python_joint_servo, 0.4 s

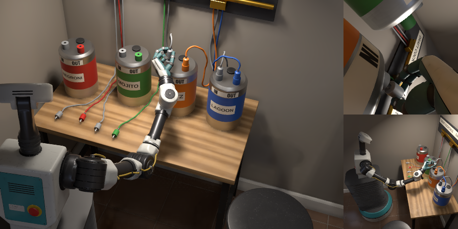R joints 55 19 64 -60 25 -11, 780 -327 1042, 87 -35 35, 31 94 17, 16, tips 14 31 124, 24 63 126, 6 61 125, -10 43 56, -22 42 51. Torso joints 180. Base. Camera -834 -558 2242, 71 9 -69, 15 -99 3
arm.servo_j([0.952, 0.336, 1.124, -1.051, 0.445, -0.185])
arm.gripper.move(0.016)
arm.move_thumb(0.014, 0.031, 0.124)
arm.move_index(0.024, 0.063, 0.126)
arm.move_middle(0.006, 0.061, 0.125)
arm.move_ring(-0.010, 0.043, 0.056)
arm.move_little(-0.022, 0.042, 0.051)
torso.move(0.180)
base.move(0.000, 0.000, 0.000)

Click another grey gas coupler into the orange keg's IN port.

arm.servo_j([0.932, 0.323, 1.111, -0.991, 0.450, -0.262])
arm.gripper.move(0.002)
arm.move_thumb(0.021, 0.058, 0.114)
arm.move_index(0.021, 0.046, 0.119)
arm.move_middle(0.006, 0.051, 0.120)
